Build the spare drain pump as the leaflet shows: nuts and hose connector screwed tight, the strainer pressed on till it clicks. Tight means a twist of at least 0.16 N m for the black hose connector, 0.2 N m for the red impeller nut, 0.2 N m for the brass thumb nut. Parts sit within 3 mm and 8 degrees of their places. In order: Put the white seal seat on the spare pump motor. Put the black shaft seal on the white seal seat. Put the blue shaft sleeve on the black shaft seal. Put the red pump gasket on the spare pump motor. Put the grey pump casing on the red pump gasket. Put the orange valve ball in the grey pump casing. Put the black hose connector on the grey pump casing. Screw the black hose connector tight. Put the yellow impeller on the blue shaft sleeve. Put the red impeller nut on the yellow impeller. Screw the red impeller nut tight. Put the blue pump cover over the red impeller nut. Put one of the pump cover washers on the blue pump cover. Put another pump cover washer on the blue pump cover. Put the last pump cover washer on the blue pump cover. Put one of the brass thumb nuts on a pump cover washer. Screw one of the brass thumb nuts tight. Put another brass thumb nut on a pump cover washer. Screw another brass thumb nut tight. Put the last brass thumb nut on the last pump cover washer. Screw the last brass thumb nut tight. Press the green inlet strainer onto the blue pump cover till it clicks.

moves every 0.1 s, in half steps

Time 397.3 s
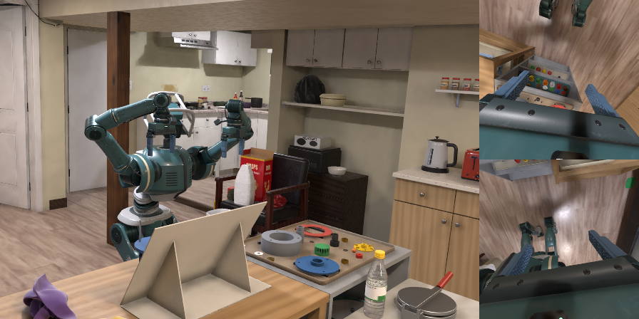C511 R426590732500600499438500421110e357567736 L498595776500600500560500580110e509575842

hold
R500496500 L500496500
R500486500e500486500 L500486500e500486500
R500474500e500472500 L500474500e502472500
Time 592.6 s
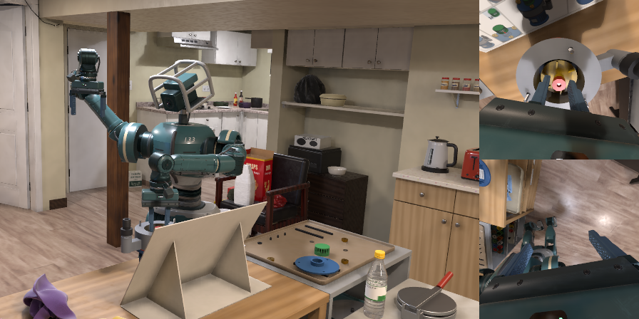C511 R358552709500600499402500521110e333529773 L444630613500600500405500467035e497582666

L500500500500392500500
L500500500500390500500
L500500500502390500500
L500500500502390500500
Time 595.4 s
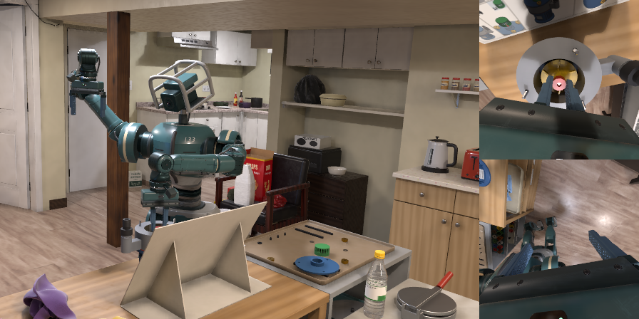C511 R358552709500600499402500521110e333529773 L444630613500600500405500470024e497582666

L500500500500536500500
L500500500500536500500
L500500500500536500500
L500500500500536500500
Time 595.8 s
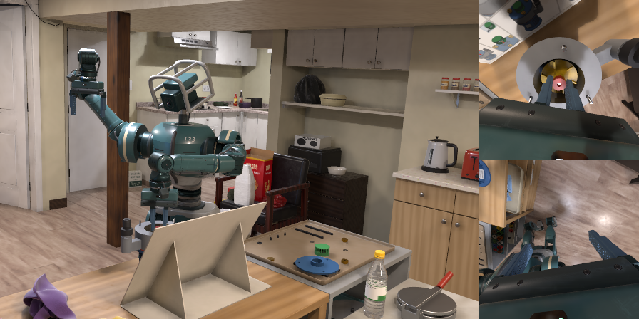C511 R358552709500600499402500521110e333529773 L444630613500600500400500496024e497582666

L500500500500536500500
L500500500500534500500
L500500500500534500500
L500500500500536500500
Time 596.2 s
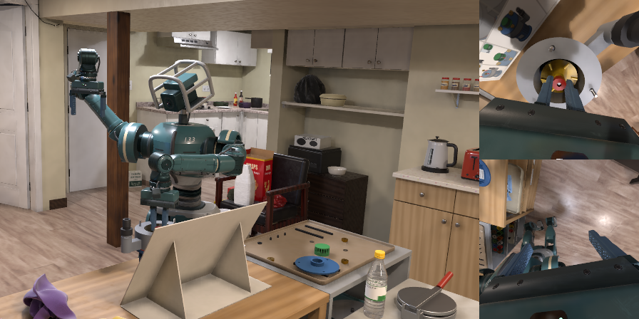C511 R358552709500600499402500521110e333529773 L444630613500600501403500522024e497582666

L500500500498536500500
L498500500498536500500
L498500500500536500500
L500500500500536500500
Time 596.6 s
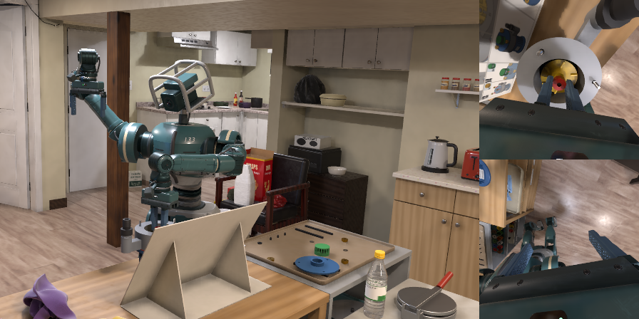C511 R358552709500600499402500521110e333529773 L444630613500600500412500548024e497582666

L500500500500536500500
L500500500500536500500
L498500500500536500500
L498500500498536500500
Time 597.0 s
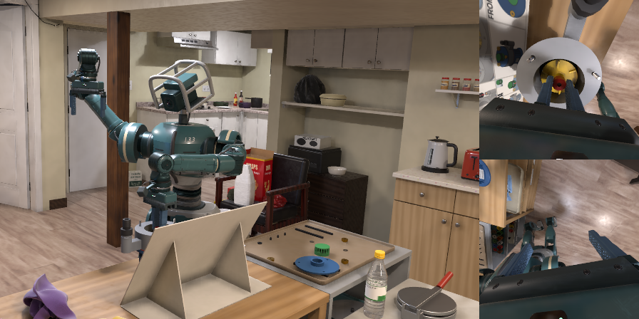C511 R358552709500600499402500521110e333529773 L444630613500600501428500569024e497582666

L498500500498540500500
L498500500498566500500
L498500500498592500500
L498500500498606500500
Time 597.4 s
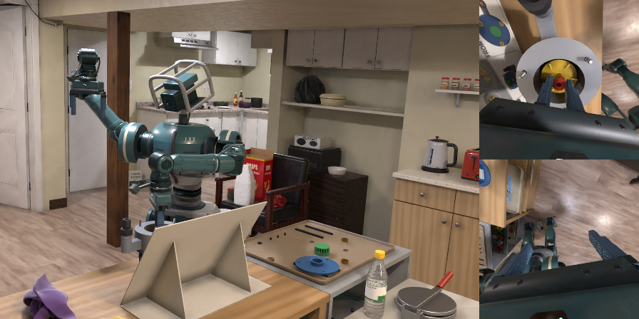C511 R358552709500600499402500521110e333529773 L444630613500600501474499597024e497582666

L498500500498610500500
L498500500498610500500
L498500500498610501500
L498500500498610501500
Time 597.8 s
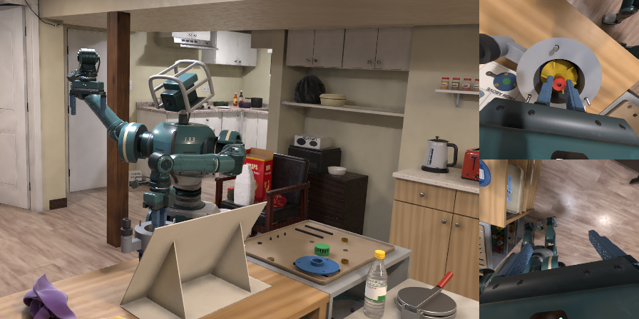C511 R358552709500600499402500521110e333529773 L444630613501600501552499585024e496582666

L498500500498610501500
L498500501498608501500
L500500502498608500500
L500500502500610500500
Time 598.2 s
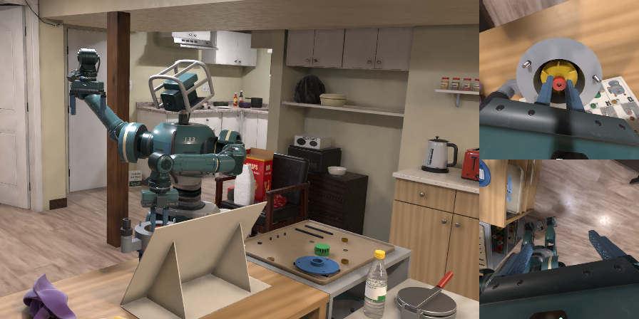C511 R358552709500600500402500521110e333529773 L444630613501600500598499521024e497582666

L500500502500610500500
L500500502500608500500
L500500502500602500500
L500500502500564500500
